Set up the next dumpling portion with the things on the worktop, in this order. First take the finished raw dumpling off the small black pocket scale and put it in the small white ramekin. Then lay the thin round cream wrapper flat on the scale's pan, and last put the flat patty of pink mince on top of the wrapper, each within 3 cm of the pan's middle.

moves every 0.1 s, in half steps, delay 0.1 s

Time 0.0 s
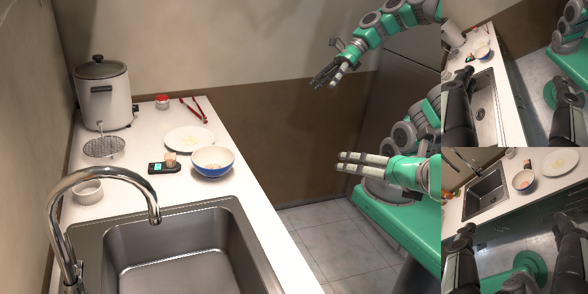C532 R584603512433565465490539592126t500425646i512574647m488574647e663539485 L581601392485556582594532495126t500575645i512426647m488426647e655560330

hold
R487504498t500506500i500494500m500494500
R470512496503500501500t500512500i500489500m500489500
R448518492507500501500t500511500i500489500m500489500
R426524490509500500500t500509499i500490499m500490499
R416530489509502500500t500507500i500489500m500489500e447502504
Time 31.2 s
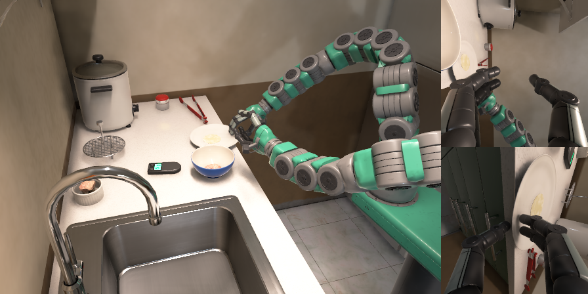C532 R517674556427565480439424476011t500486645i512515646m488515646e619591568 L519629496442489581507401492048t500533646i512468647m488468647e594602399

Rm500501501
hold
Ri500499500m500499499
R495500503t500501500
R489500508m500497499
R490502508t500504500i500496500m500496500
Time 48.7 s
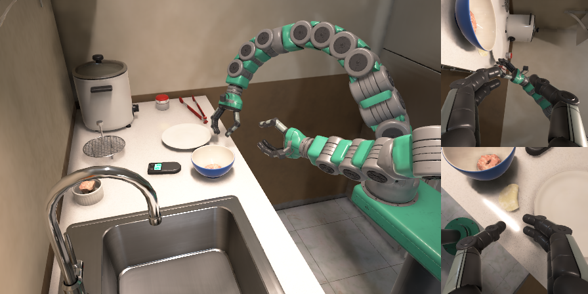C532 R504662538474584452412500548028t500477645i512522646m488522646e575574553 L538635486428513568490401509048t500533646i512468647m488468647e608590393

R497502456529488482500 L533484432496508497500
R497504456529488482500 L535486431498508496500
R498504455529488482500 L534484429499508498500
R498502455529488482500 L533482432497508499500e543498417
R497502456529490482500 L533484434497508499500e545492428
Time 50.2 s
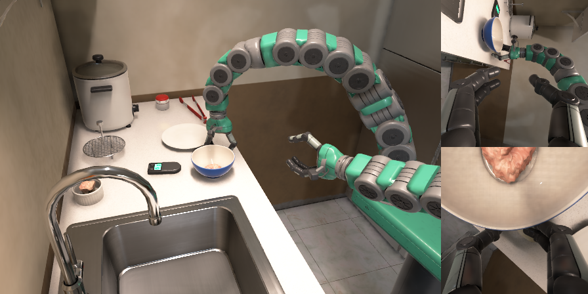C532 R504672517509600497406509532028t500477645i512522646m488522646e551571506 L554628453435517574488402513048t500533646i512468647m488468647e629587354

R504504498500496500500
R506502499502494499500
R511500499500492500500
R515500499500488500500
R518500499500486500500
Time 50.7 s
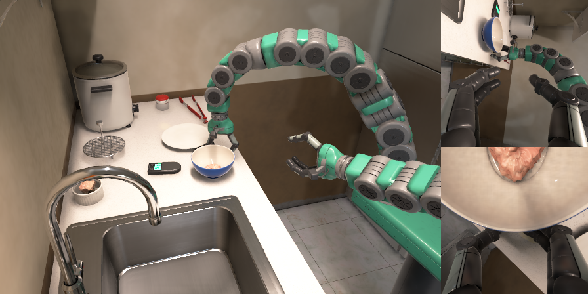C532 R505673517509600497405509529028t500477645i512522646m488522646e552571505 L554628453435517574488402513048t500533646i512468647m488468647e629587354

R520500498500484500500
R521500497500484500500
R520500498499486498500
R514500501499490498500
R510500501500494500500
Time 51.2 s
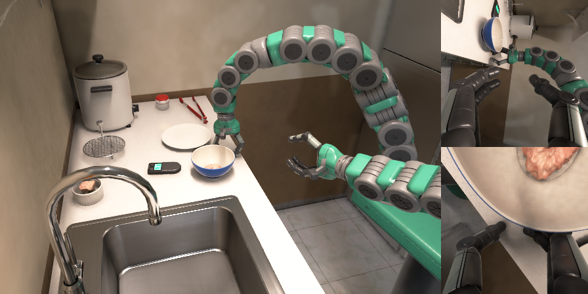C532 R510673516509600498401509515028t500477645i512522646m488522646e556569504 L554628453435517574488402513048t500533646i512468647m488468647e629587354

R504500500500496500500
R500500500
hold
hold
R498490501
R499480503
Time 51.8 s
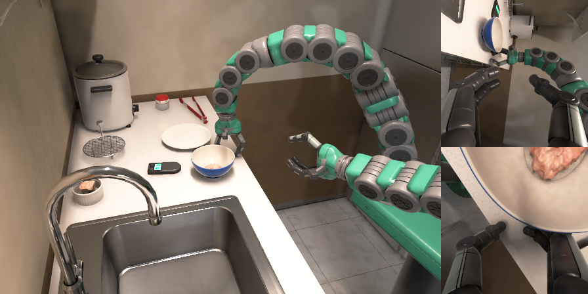C532 R512673517509600498401509511028t500477645i512522646m488522646e556568504 L554628453435517574488402513048t500533646i512468647m488468647e629587354

R497480504501496502500
R497484504500490504500
R497490504499484507500
R497492504499482510500
R497492504498478513500
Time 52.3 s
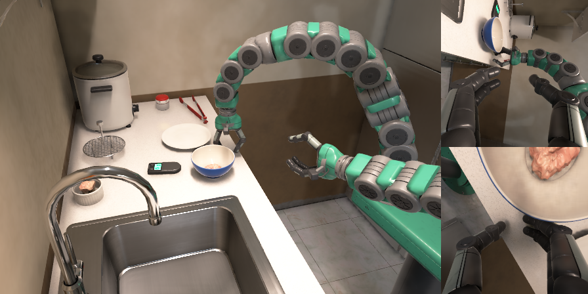C532 R511669518506600499400506504028t500477645i512522646m488522646e559565504 L554628453435517574488402513048t500533646i512468647m488468647e629587354

R498494505498474513500
R499494507498472513500
R496494509497470515500
R496492509497470515500
R498492508497470515500
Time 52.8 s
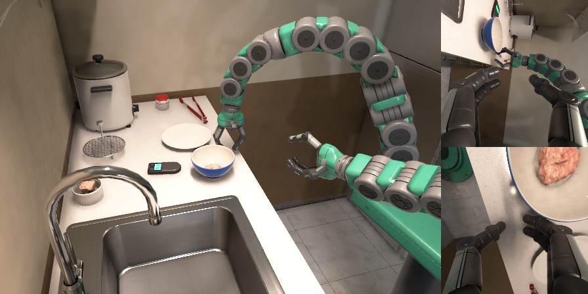C532 R510667519494600497402493480028t500477645i512522646m488522646e566562509 L554628453435517574488402513048t500533646i512468647m488468647e629587354

R496492509499472514500
R497492506498474513500
R497494506499480510500
R496496505499486507500
hold
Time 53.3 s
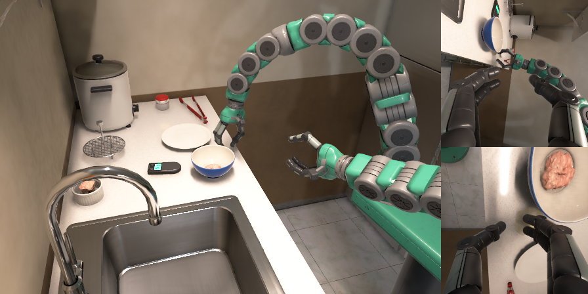C532 R509665521483598492412481457028t500477645i512522646m488522646e572561517 L554628453435517574488402513048t500533646i512468647m488468647e629587354

hold
R500500500498500501500
hold
hold
R496504500503510494500
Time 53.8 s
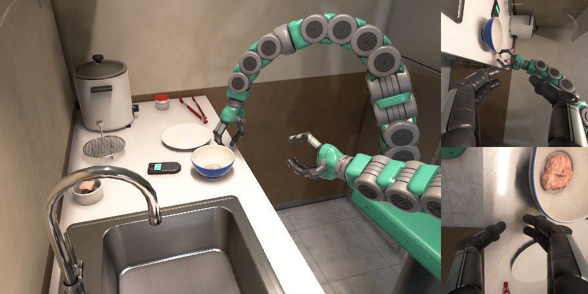C532 R508664521481598490414479454028t500477645i512522646m488522646e573561518 L554628453435517574488402513048t500533646i512468647m488468647e629587354

R494506501504518486500
R492508502504524482500
R493510499505528479500
R490510499507528480500
R491512500507528480500
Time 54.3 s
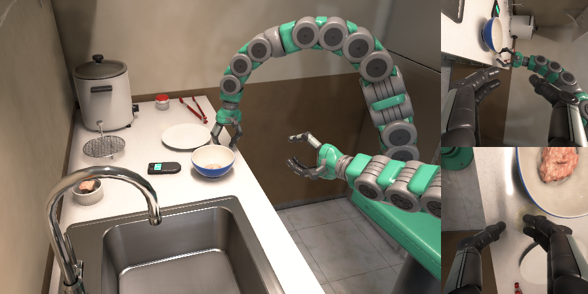C532 R507666522491599495406490467028t500477645i512522646m488522646e564563512 L554628453435517574488402513048t500533646i512468647m488468647e629587354

R494510501506526481500
R493508499505520484500
R496518500503514489500
R496522500502508495500
R496518502
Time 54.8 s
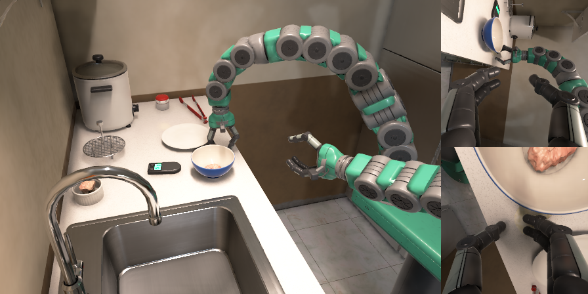C532 R505669522508600500401508489028t500477645i512522646m488522646e553569508 L554628453435517574488402513048t500533646i512468647m488468647e629587354

R498514501
R498510501
R500508500
R503504501
R505502502500498500500
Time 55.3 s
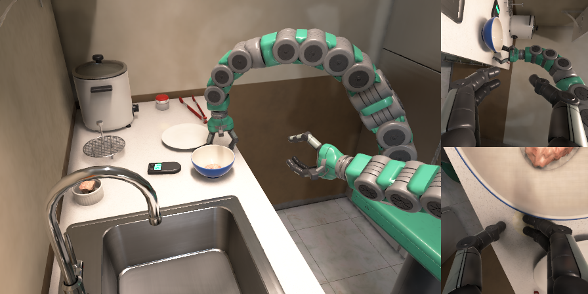C532 R505673522509600501401509491027t500477645i512521646m488522646e552571508 L554628453435517574488402513048t500533646i512468647m488468647e629587354

R510502501i500501501m500501501
R512502500502498499500
R512504500502496499500i500501501
R513504502499496498500
R512504500
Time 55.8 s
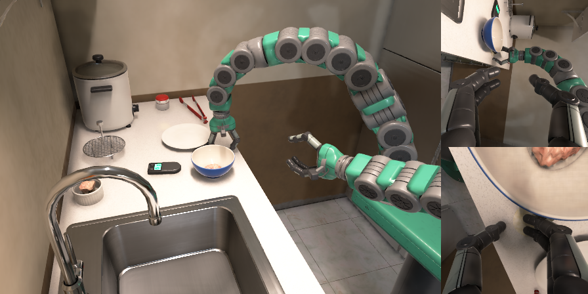C532 R507673522508600502401508489028t500477645i512522646m488522646e553570508 L554628453435517574488402513048t500533646i512468647m488468647e629587354

hold
hold
hold
R507504501
R512504500501496497500
R519504501
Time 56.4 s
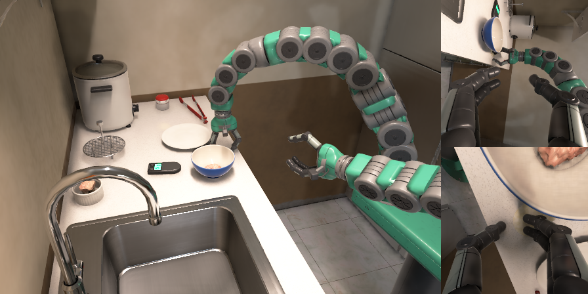C532 R508673522508600501401508489028t500477645i512522647m488522647e554570508 L554628453435517574488402513048t500533646i512468647m488468647e629587354

R523504501500494500500
R525504504500492500500
R525504504499494498500
R528504505499494498500m500499500
R530504504501492497500i500501500
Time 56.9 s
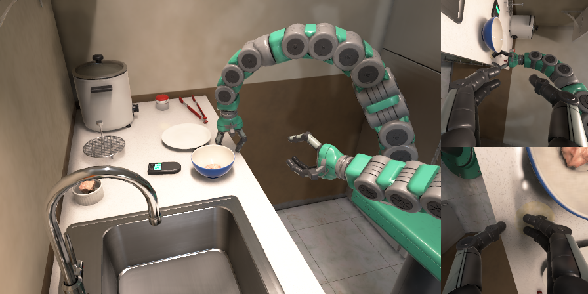C532 R513673523508600502402508484028t500477645i512522647m488522647e558567508 L554628453435517574488402513048t500533646i512468647m488468647e629587354

R530504504501492497500
R528504505499492498500
R528504505499494498500
R526504506501494497500
R523504505501494497500
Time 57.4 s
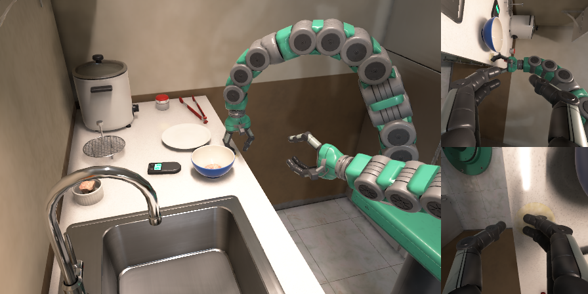C532 R521673525508600502403508477028t500477645i512523646m488521647e564565509 L554628453435517574488402513048t500533646i512468647m488468647e629587354

R521504505m500501501
R516504505499496498500i500500501
R512504505
hold
hold
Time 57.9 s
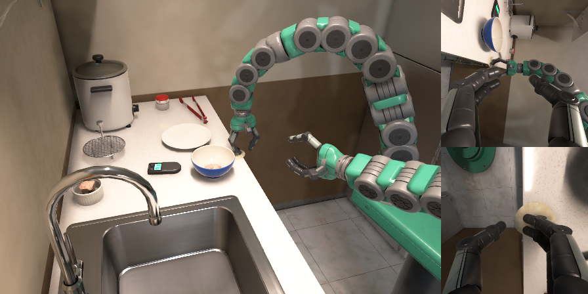C532 R525673526508600502404508473028t500477645i512522646m488521647e567563510 L554628453435517574488402513048t500533646i512468647m488468647e629587354

hold
R505504502
R509504504500500500500e503500494
R509502504499500507500e519494501
R508498502495500516500m500502500e538488516
R507500501491500525500m500501500
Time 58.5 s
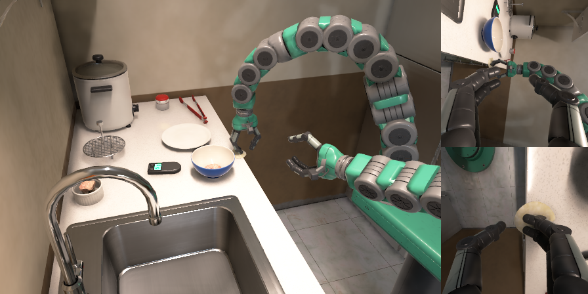C532 R526673527505600502404506473028t500477645i512522647m488522647e569563510 L554628453435517574488402513048t500533646i512468647m488468647e629587354

R506502503490500533500
R505502502491500537500i500500499m500499499
R505502502489500538500
R507508501488500536500
R505506502489500538500
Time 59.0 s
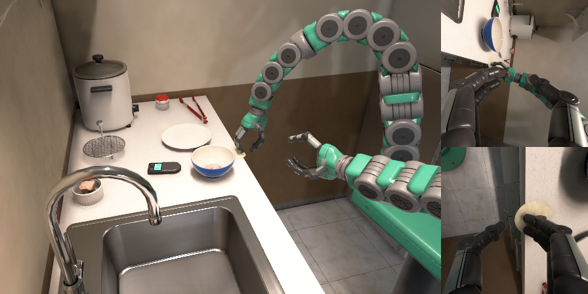C532 R527674527475597494407475474028t500477645i512522647m488522646e587561522 L554628453435517574488402513048t500533646i512468647m488468647e629587354

R505508502489498538500
R504510500488498536500m500501500
R503508501489500538500t500503499i500498500m500498500
R502510499487500539500t500502500m500499500
R498508501487500539500t500503500i500498500m500498500
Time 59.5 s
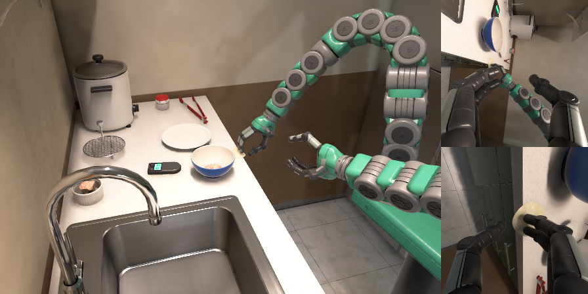C532 R528675527447583485420445477028t500477645i512522646m488522646e608571542 L554628453435517574488402513048t500533646i512468647m488468647e629587354

R498504501490500528500t500510497i500493498m500493498
Rt500501500i500499500m500499500
R500500500499498503500t500497501m500501501
hold
hold
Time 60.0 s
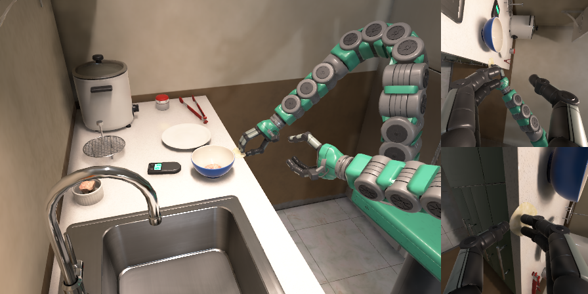C532 R527676527429567480435426481019t500482645i512518646m488519646e620585555 L554628453435517574488402513048t500533646i512468647m488468647e629587354

R497502499t500500501
R495502498t500502500i500498500m500497500
R495498498t500505500i500496501m500495500
Rt500506500m500495500
R500498500t500505500i500495500m500495500
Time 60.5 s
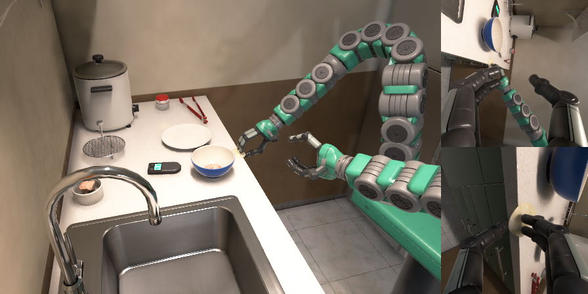C532 R526676527429567480435426481019t500481646i512518646m488518647e619586555 L554628453435517574488402513048t500533646i512468647m488468647e629587354

R500498500t500505500i500494500m500495500
Rt500505500i500494500m500495500
Rt500505500i500495500m500495500
Rt500505500i500494500m500495500
Rt500505500i500494500m500495500
